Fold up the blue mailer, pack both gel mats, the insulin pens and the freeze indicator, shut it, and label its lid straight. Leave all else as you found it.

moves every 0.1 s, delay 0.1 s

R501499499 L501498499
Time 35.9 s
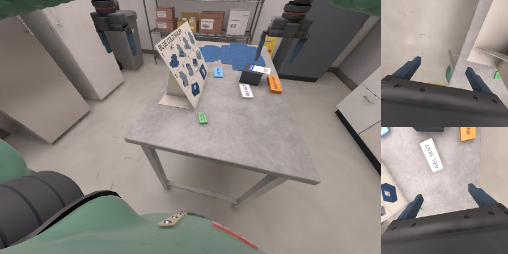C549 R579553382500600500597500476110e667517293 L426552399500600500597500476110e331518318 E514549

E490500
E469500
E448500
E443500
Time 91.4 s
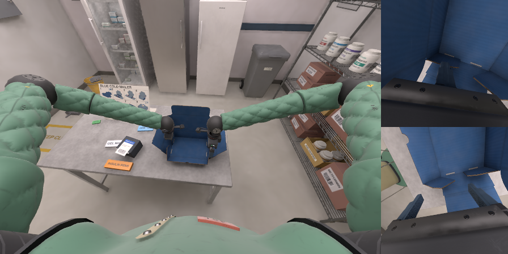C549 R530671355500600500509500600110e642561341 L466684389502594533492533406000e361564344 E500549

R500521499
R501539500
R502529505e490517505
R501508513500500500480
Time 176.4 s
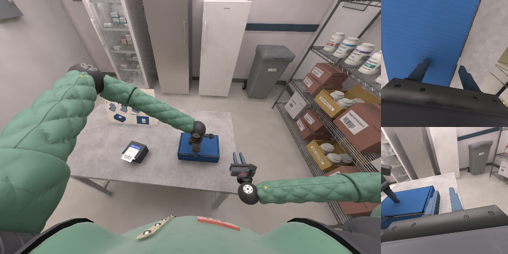C549 R565662342505516599600498496024e676603279 L507682356500600500491500400072e399563362 E500549

L498507499
L499510499e506507501
hold
L499500499
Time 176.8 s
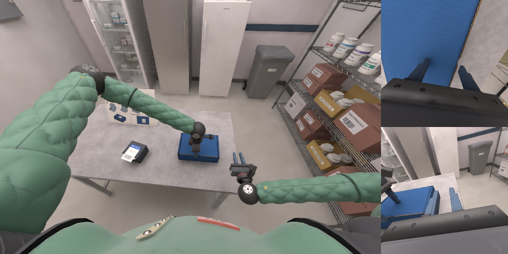C549 R565663342505516599600498496024e676603280 L508683357500600501490501400072e399564363 E500549

L498486499
L498466499e496479500
L499455498
L499468497
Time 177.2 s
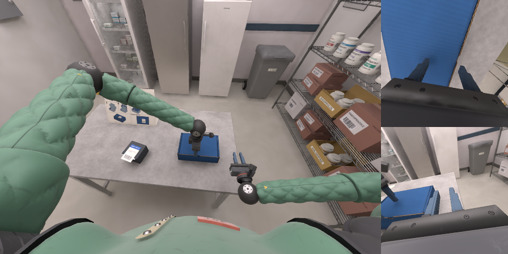C549 R565663342505516599600498496024e676603278 L507677356500600500491500400072e398558362 E500549

L498488497
hold
hold
hold
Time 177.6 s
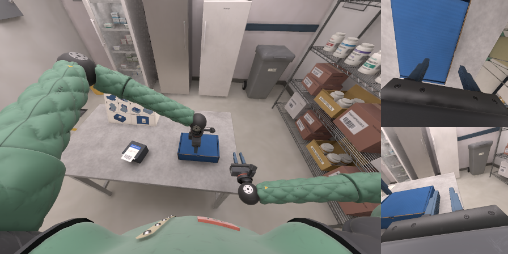C549 R565662342505516599600498496024e676603279 L507668357500600500490500400072e396553362 E500549

hold
hold
L498498498
hold
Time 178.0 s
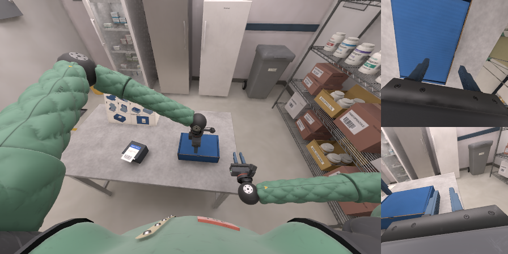C549 R565662342505516599600498496024e676603279 L507669356500600500490500400072e396553362 E500549

hold
hold
R499500508490500501516 L472499495506501499460
R498500517479501502500 L444499491513502497460
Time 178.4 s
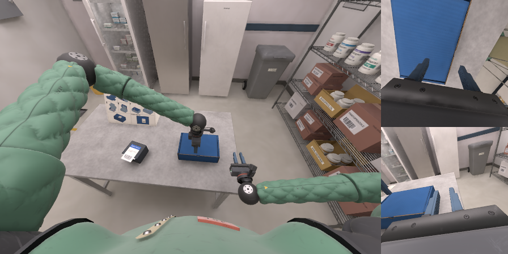C549 R565662342505516599600498496024e676603279 L507668356500600500490500400072e396553362 E500549

R495498519474501502500e503475514 L432499488518503495460e436496472
R494499517474501502500e503475516 L434500488520504495469
R497500517475501502500e502476516 L438499489521504496500
R499501518475501502500 L441499489522504496500
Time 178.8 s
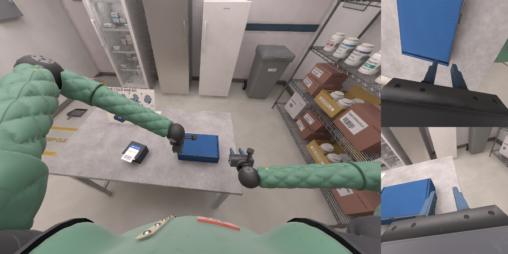C549 R564663350505549587600499495040e678595283 L481669352506597524487525404031e369552350 E500549

R500501517476501502500 L446498490521504496500
R499501516476501502500 L446499491520503496500e439513445
R498500514478500502500 L448499492519503496500e446507444
R498500514479500502500 L449500492518503496500e447510436
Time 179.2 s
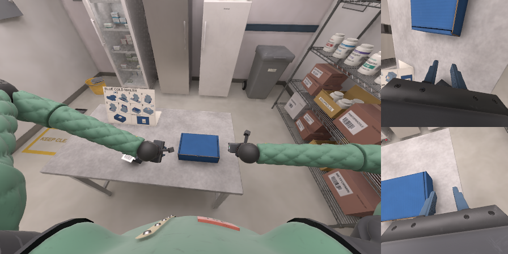C549 R564664358504577564600500494040e678587290 L457669348514584552485554417031e341559327 E500549

R498500514479501502500 L450500491518503495500e449513427
R498500515479501501500 L448501491519504496500e452512420
R498500514479501501500 L449501492519504496500e461508422
R498500515478501502500 L449502492519503496500e468507423
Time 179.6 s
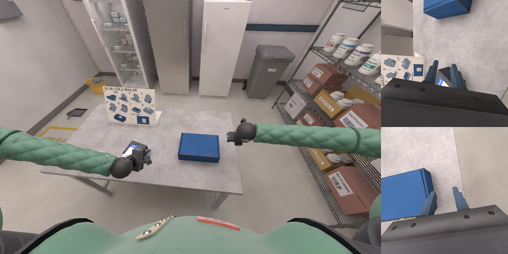C549 R564664365502593537600500493040e676581299 L435669344522566572485575436031e319563295 E500549

R499501515478501502500 L449502491519503496500e474504426
R500501515478501502500 L448502491518504496500e483500436
R500501517477501502500 L444503490514503497500e487494441
R500500516477501502500 L445503490510502498500
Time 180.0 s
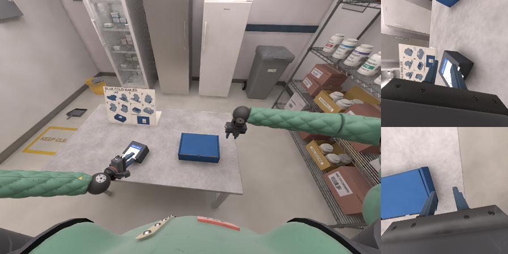C549 R563665373500600504600500492040e670580310 L412671341529543586488590459031e307565261 E500549

R499499509486500501500 L467501494
L491499498
hold
L503498499
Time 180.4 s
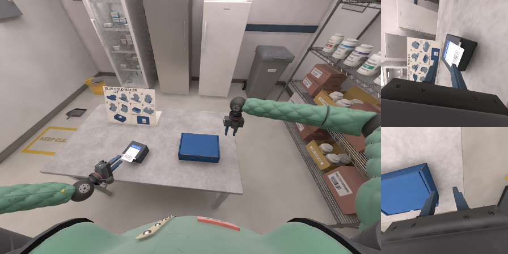C549 R563665377499598483600500491040e665580317 L397673338532534588489594467031e305562245 E500549

hold
R501499499
hold
hold
R502499499 L502498499
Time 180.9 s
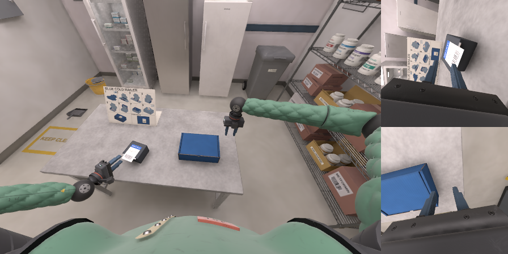C549 R563665377499599483600500491040e665580317 L397672338532534588489594467031e305562245 E500549

R503499500 L503497500
hold
hold
hold
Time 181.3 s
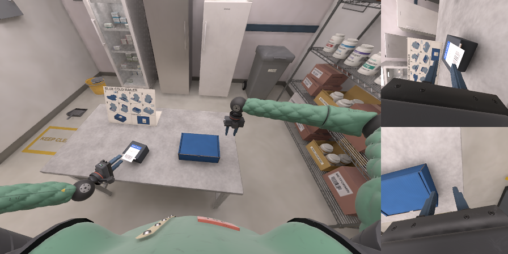C549 R563665378499599483600500491040e665580316 L397672339532534588489594467031e305562246 E500549

L501510499
L501521500e504511527
L502523503e505514528
L504521505e505515525
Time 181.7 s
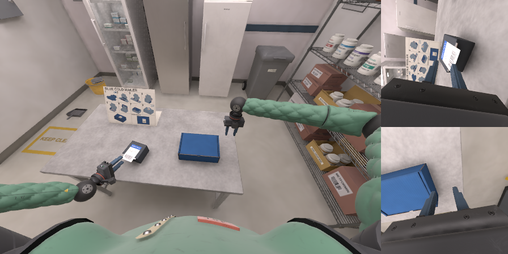C549 R563665378499599483600500491040e665580317 L397677339532534588489594468031e305564251 E500549

L507515512500501500500e506516522
L507508516e505513517
L505503511e504509513
R501499498 Le502504507
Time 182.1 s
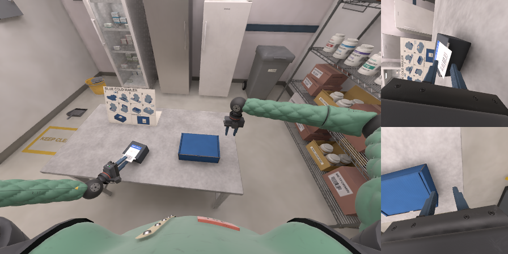C549 R563665377499599483600500491040e665580316 L399684343533534588488594468031e308571259 E500549

hold
L501498499500500500469
hold
hold
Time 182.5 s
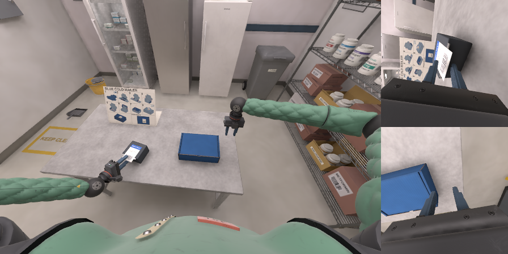C549 R563665377499599483600500491040e665580316 L400685345532534588488594468031e308571260 E500549

L501498499
L501499499
L501498498
L501491498e498498491
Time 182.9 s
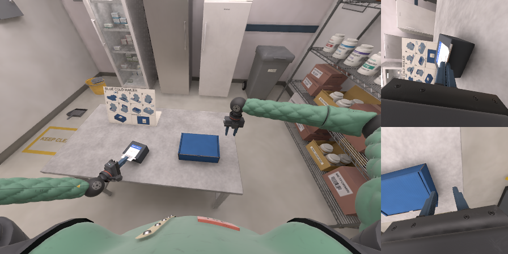C549 R563665377499599483600500491040e664580317 L400684346533533589489595469000e307571260 E500549

L501478498e496494480
L500468497e495489474
L501459497
L501457498
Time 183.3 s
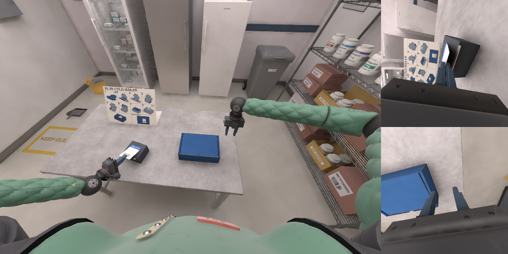C549 R563665377499599483600500491040e665580316 L400676345532534588488594468000e306567250 E500549

L501472499
L501491500
hold
L501499500501500500500
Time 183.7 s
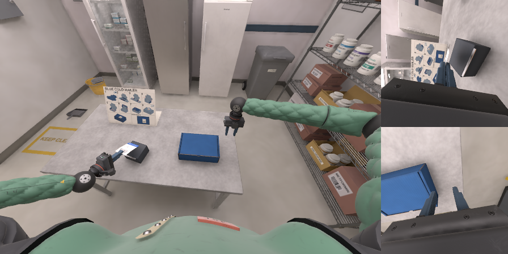C549 R563665378499599483600500491040e665580317 L400664345532535588488594467000e304562242 E500549

hold
L501498498
hold
hold
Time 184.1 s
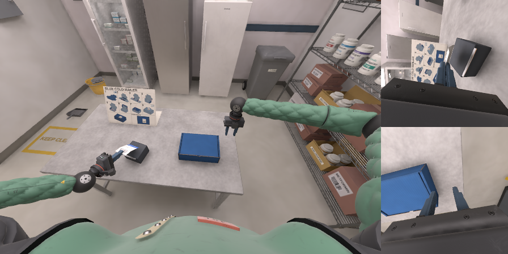C549 R563665377499599483600500491040e665580316 L400664345532534588488594468000e305562242 E500549

hold
L500499499
hold
hold
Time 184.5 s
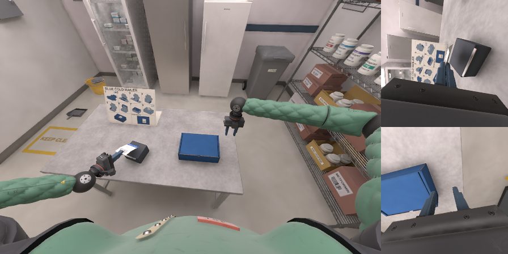C549 R563665377499599483600500491040e665580316 L400664345532534588489594468000e304562242 E500549

hold
L527497503
L553496508500499500500
L563497511500497500500
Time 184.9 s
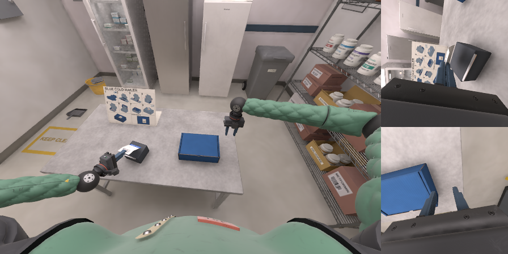C549 R563665378499599483600500491040e665580317 L407664347532534588489594468000e305564246 E500549

L562497511500496501500e519534568
L559496509500495501500e524534568
L560495509500495500500e530536569
L561495508500495500500e536538568
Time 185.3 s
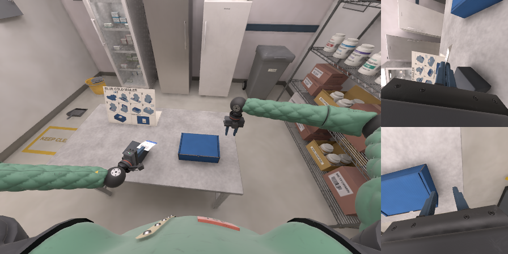C549 R563665377499599483600500491040e665580316 L433663351526534590490594467000e312578272 E500549

L560496509500495500500e542538566
L560496509500495500500e547538563
L560496510500495500500e552537559
L560496510500495500500e556536555
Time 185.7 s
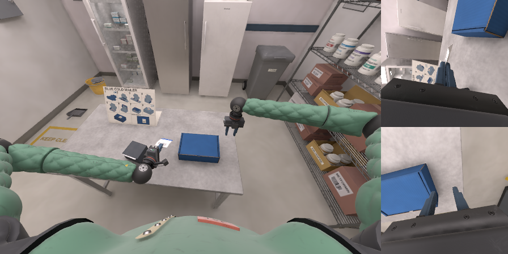C549 R563665377499599483600500491040e664580316 L459662356519534592493594466000e329595300 E500549

L560496510500495500500e559535550
L558497509500495500500e561532544
L558496509501495500500e563529539
L558496509501496500500e563526534
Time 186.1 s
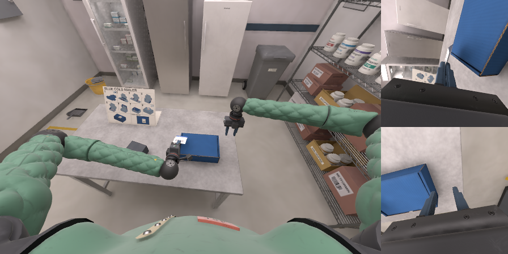C549 R563665377499599483600500491040e664580315 L485661360512535593495594466000e354611321 E500549

L558499509500497500500e563525529
L553509508500498500500e556522521
L544517506e547519513
L526517500500500499500
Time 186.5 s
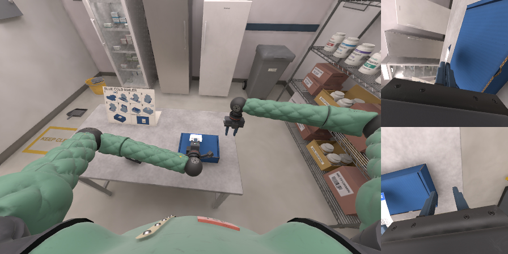C549 R562665376499599483600500491040e664580315 L509663365508534594496594466000e380622333 E500549

R494499499 L505514493
R472500501e481506521 L497514488
R450503504e467510535 L496516488
R440505506 L497517490
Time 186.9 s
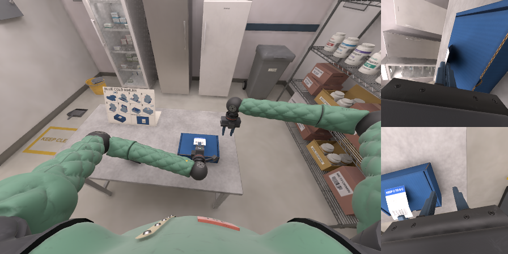C549 R554666377499599483600500491040e660581319 L513670362508534594497594466000e387628334 E500549

R439506505 L498518492
R440505504 L500518494e504506497
R443506504 L500516495
R449517499e456518527 L500509496
